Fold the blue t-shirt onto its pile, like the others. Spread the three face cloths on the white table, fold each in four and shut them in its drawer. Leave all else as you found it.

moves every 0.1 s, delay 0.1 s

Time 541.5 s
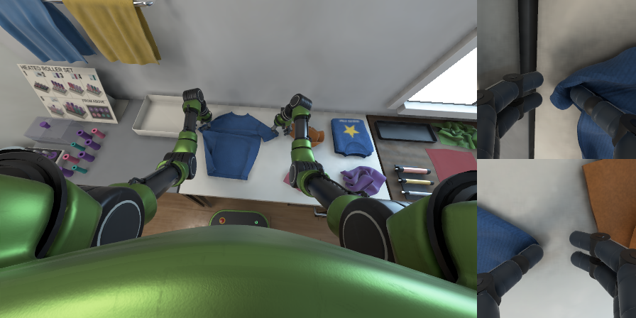C565 R561696384517598500598483499026t500478645i512521646m488521646e559637298 L439695393460592502591540493027t500523646i512479647m488479647e444635306 E503566

R499485499 L501485498501499497500
R499483499500500501500 L501482499501498496500t500498500
R498482498500500501500 L501482498501498496500t500495499
R497483496500501502500 L501483497501497495500t500495498
R493484491500501502500 L502484491501497495500
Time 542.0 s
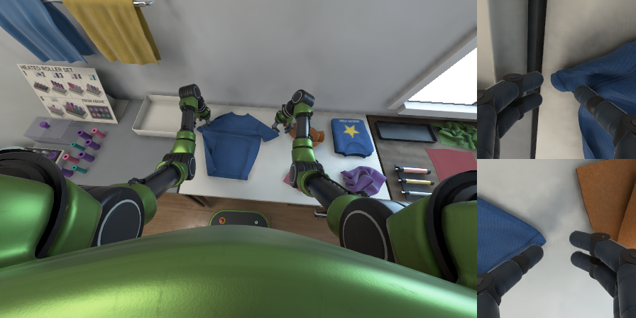C565 R561690383516599500599484499026t500478645i512521646m488521646e559637297 L440689392464593502593536495030t500526647i512479647m488479647e443635305 E503566

R488484484500501503500 L504485484500497494500
R481485474500501503500 L506486475500496495500
R477486467500501503500 L508487467501496495500
R473488461500501502500 L509488461501496495500
R470489458500501503500 L509490458500496494500
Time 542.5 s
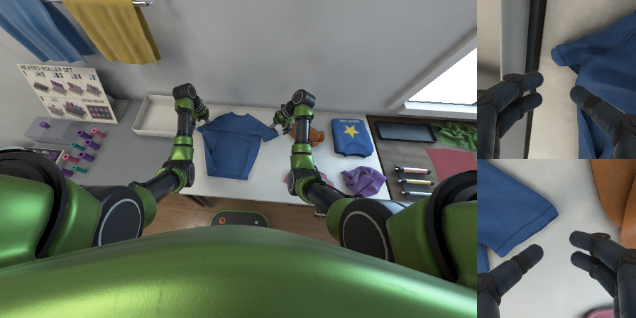C565 R555683375512599500599488498026t500478645i512521646m488521646e558641290 L442683384472596501596528501026t500522645i512479647m488479647e442640298 E503566

R468491456500501503500 L510492457500496494500
R468493456500501503500 L510494458500497494500
R469495459500501503500 L510496460500497495500
R471497462500502503500 L510497463500497495500
R472499464 L511499465500497496500
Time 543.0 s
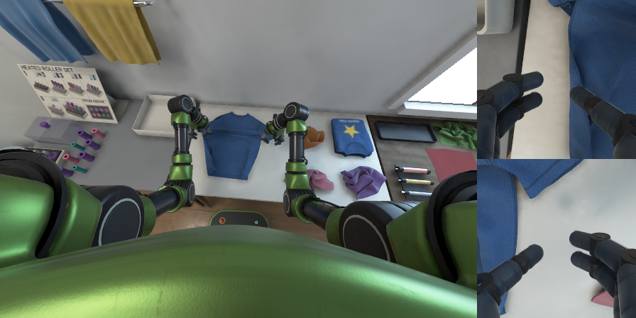C565 R540679357508600500600492496026t500478645i512521646m488521646e554648273 L447679366481598501598519506026t500522645i512479647m488479647e443647282 E503566

R472501465499502502500 L511501466500498496500
R471503466499502502500 L511503467500499497500
R471504466500503503500 L512504467499499497500
R470505466 L512505468499498497500
R470506466500502502500 L512506468500498496500
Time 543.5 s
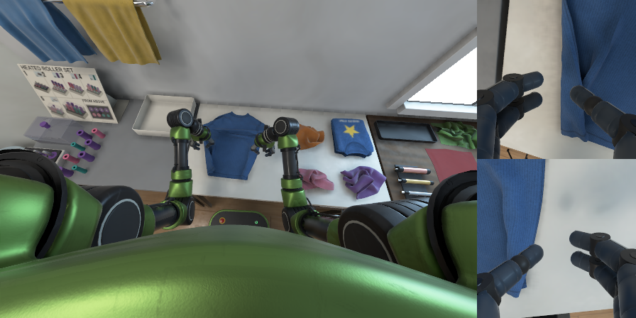C565 R527680341505600500600495493026t500478645i512521646m488521646e552651259 L452680351486599501599514509026t500522645i512479647m488479647e443651267 E503566

R470508467500502502500 L512507468500498496500
R471509467500503503500 L512508469500499497500
R473510470 L512509471500499497500
R475509473500502502500 L511509474500499497500
R479509478 L510508478
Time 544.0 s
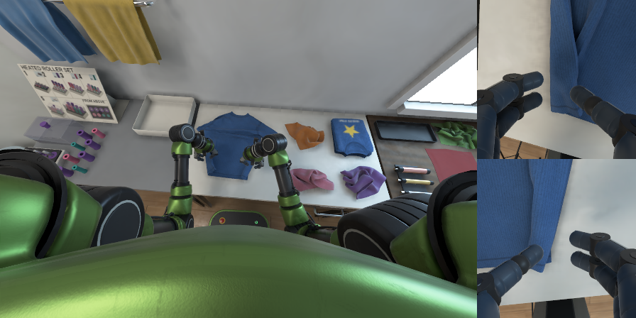C565 R514684327502600500599498489026t500478645i512521646m488521646e554652245 L458683337491600501599508512026t500522645i512479647m488479647e444652252 E503566

R482508481500501502500 L508508482500499498500
R486506485 L506506487
R490505489500501501500 L504504490
R494502494 L503502494500500499500
hold
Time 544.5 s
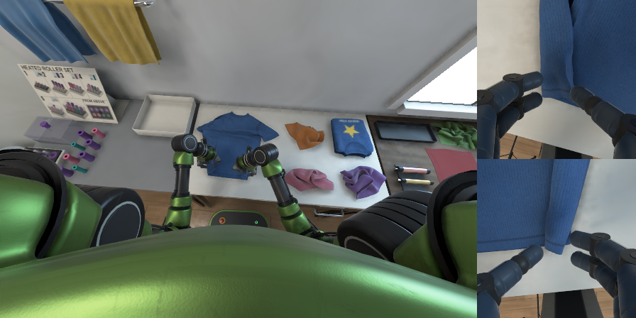C565 R506687319500600500599500487026t500478645i512521646m488521646e557652240 L461687330494600501599506513026t500522645i512479647m488479647e443651244 E503566

R500500498
hold
hold
L502500498500500499500
L504501497
L506503497500500497500
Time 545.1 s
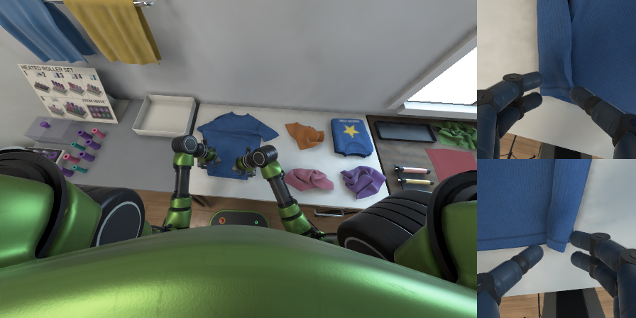C565 R505688318500600500599500487026t500478645i512521646m488521646e557652239 L462687329495600500599505513026t500522645i512479647m488479647e443651243 E503566

L507505497500500496500
L506507497
L505508497500500498500
L503509497
L502510497
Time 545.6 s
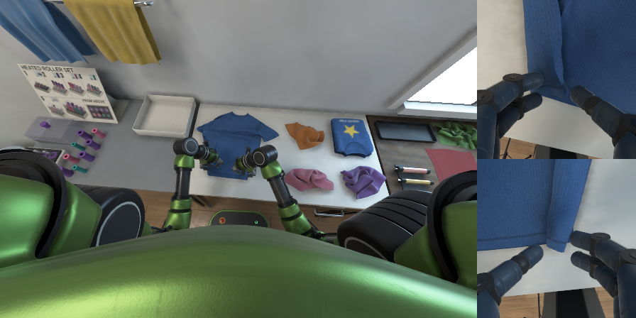C565 R505688318500600500599500487026t500478645i512521646m488521646e557652239 L464690328499600500599501513026t500522645i512479647m488479647e443651241 E503566

L502510498
L501508498
hold
L500501499
hold
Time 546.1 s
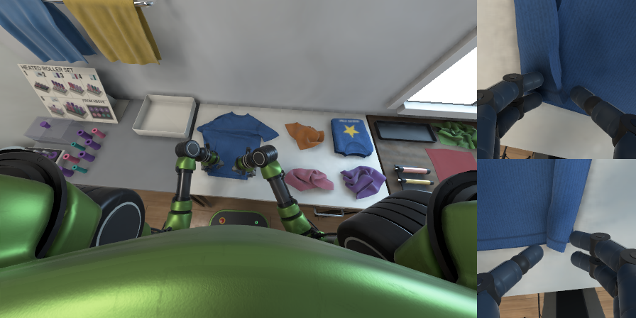C565 R505688318500600500599500487026t500478645i512521646m488521646e557652239 L465694328500600500599500513026t500522645i512479647m488479647e443651240 E503566

hold
Lt500495500i500505500m500505500
L499500499
L498500499i500506500m500505500
Lt500495500i500506500m500505500
L498499499i500506500m500505500
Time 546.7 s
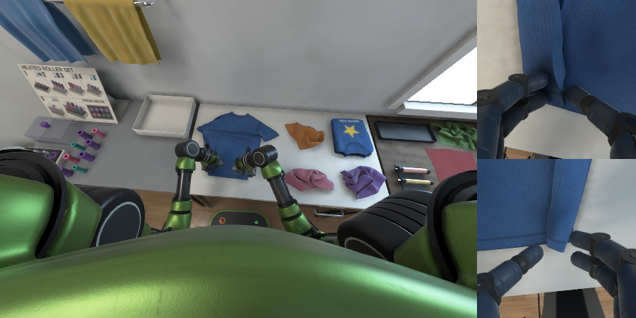C565 R505688318500600500599500487026t500478645i512521646m488521646e557652239 L465694328500600500599500513017t500518645i512484647m488484647e443651240 E503566

Lt500495500i500506500m500505500
L498499500t500495500i500506500m500505500
Lt500495500i500506500m500505500
Lt500495500i500506500m500506500
Lt500495500i500506500m500506500
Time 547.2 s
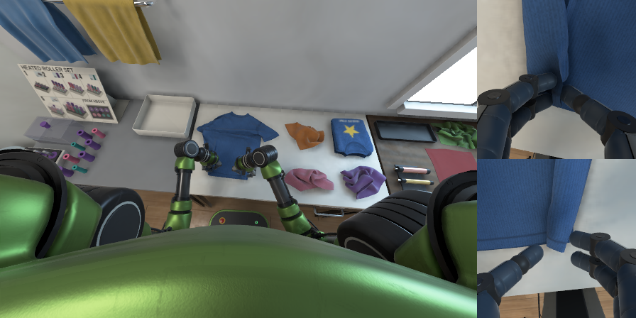C565 R505688318500600500599500487026t500478645i512521646m488521646e557652239 L464694328500600500599500513001t500510645i512492647m488491647e443651240 E503566

Lt500495500i500506499m500506499
Lt500494500i500506499m500507499
Lt500497499i500504499m500503499
Lt500488494i500512495m500510496
Lt500478488i500519490m500518491
Lt500472483i500524487m500523488
hold
Lt500474484
L500499499
R498501499 L499496499
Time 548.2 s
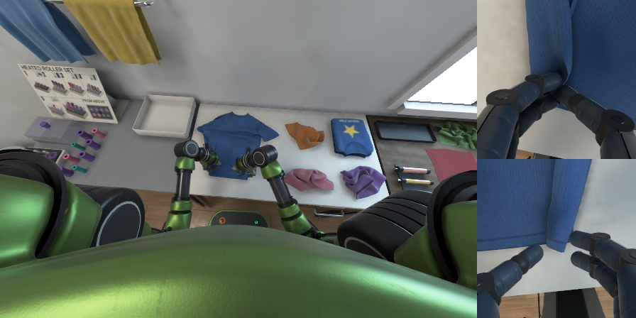C565 R505688318500600500599500487026t500478645i512521646m488521646e557652239 L464694328500600500599500513000t500507646i512496648m488497647e443651240 E503566

R497502499500501500500 L497492498
R495504500500502500500 L495488498
R494506500500503500500 L494486497
R494508499500504500500 L492488497500500501500
R495509499 L490491497500500502500
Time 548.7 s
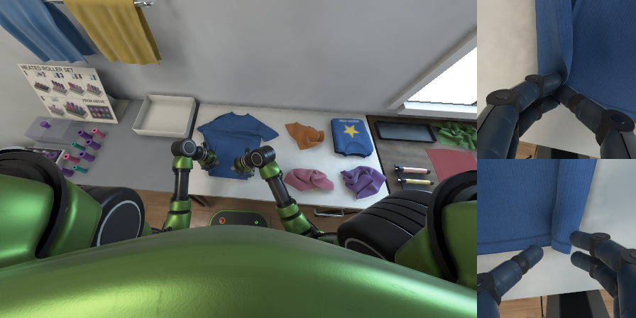C565 R503689318500600500599500484026t500478645i512521646m488521646e557652240 L462690327500600500599500513000t500507646i512496648m488497647e443651240 E503566

R497509499 L488494496500500504500
R497509499 L487495496500500505500
R498510499 L486496495500500506500
R499509499 L485497495500500505500
R499508499 L486499495500500505500
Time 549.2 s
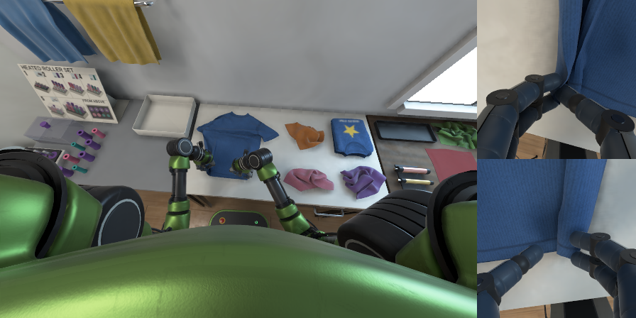C565 R502694318500600500598500482026t500478645i512521646m488521646e558652240 L456687326493600500599507513000t500507646i512496648m488497647e444651240 E503566

R500506499 L490499496
L495499497500500502500
hold
hold
hold
R501500499t500504500i500496500m500496500
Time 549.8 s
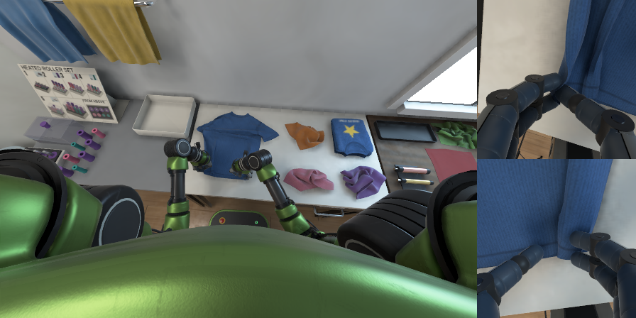C565 R502696318500600500598500482026t500478645i512521646m488521646e558651239 L453687325490599500599510513000t500507646i512496648m488497647e444651239 E503566

R502500499
R503499499t500504500i500496500m500496500
R504499499t500504500i500496500m500496500
R504499499t500504500i500496500m500496500
R504500499t500504500i500496500m500496500
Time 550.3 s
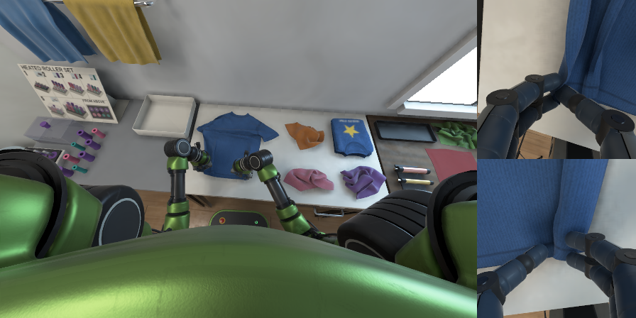C565 R503696318500600500598500482015t500483645i512516646m488516646e558651239 L453687325490599500599510513000t500507646i512496648m488497647e444651239 E503566

R503500499t500504500i500496500m500496500
R503500499t500504500i500496500m500496500
Rt500504500i500496500m500496500
Rt500504500i500496500m500496500
Rt500504500i500496500m500496500
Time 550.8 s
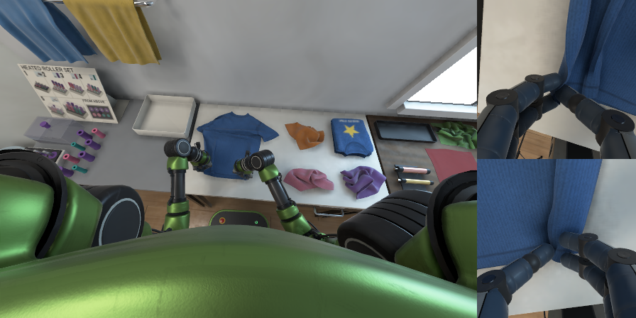C565 R504696318500600500598500482004t500489645i512510646m488510646e558651238 L453687325490599500599510513000t500507646i512496648m488497647e444651239 E503566

Rt500504500i500496500m500496500
Rt500505500i500496500m500495500
Rt500505500i500496500m500495500
Rt500505500i500495500m500495500
Ri500494500m500494500
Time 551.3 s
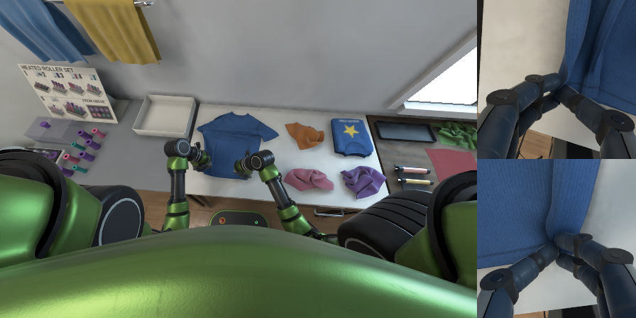C565 R504696318500600500598500482000t500494646i512507647m488505647e558651238 L453687325490599500599510513000t500507646i512496648m488497647e444651239 E503566

Rt500502499i500498499m500498499
Rt500512494i500491496m500490496
Rt500522488i500484492m500483491
Rt500527483i500479489m500479488
R501498499
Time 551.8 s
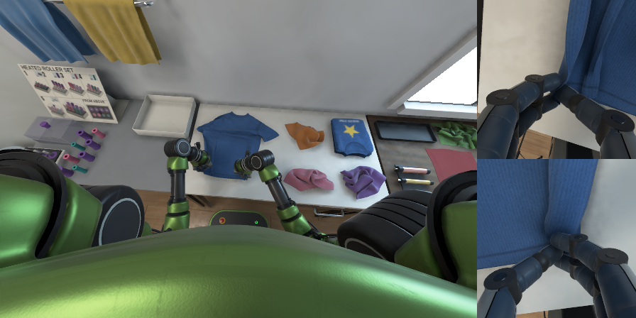C565 R504696318500600500598500482000t500499645i512503646m488502647e558651238 L453687325490599500599510513000t500507646i512496648m488497647e444651239 E503566

R501494499t500523485
R502488498t500521486
R505484496i500482490
R508483495
R512485494500499500500
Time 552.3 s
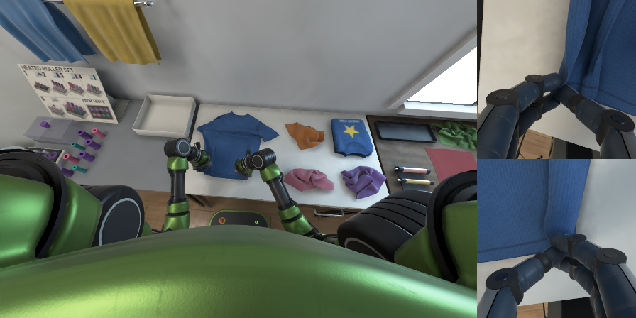C565 R505692318500600500598500482000t500501644i512502646m488501646e558651238 L453687325490599500599510513000t500507646i512496648m488497647e444651239 E503566

R515488494500497500500
R516492494500496500500
R515495495500496500500
R510497497
hold
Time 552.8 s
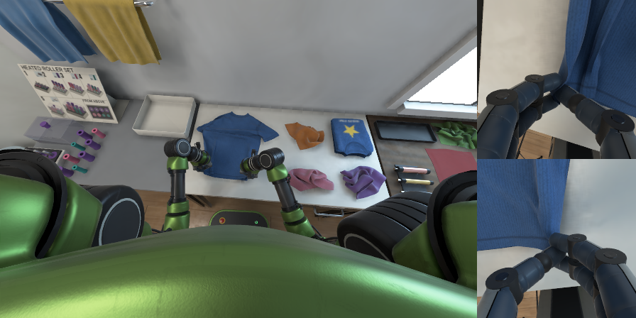C565 R511688316500600500599500487000t500501644i512502646m488501646e559651235 L453687325490599500599510513000t500507646i512496648m488497647e444651239 E503566

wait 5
R501500500
hold
hold
R500500499
hold
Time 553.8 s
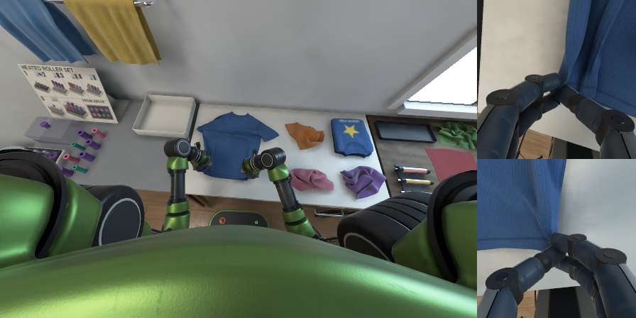C565 R512688316500600500599500487000t500501644i512502646m488501646e558651234 L453687325490599500599510513000t500507646i512496648m488497647e444651239 E503566

hold
R502499498 L499500498
R505499496 L499500496
R508500494 L500500494500500501500
R511501493 L500500491
R514501491 L501500489
R516501490500499500500 L501501487501500501500
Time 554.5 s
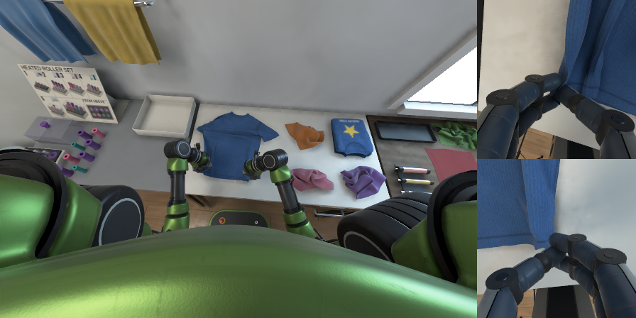C565 R515688314500600500599500487000t500501644i512502646m488501646e559650232 L452687323489599500599511513000t500507646i512496648m488497647e444651237 E503566

R517502489 L501502486501500502500
R516503489t500494502i500502501m500503501 L500503486
R516503488 L501503485500500502500
R515503488i500502500m500502500 L501503485
R514504488500499500500 L501504485500500501500
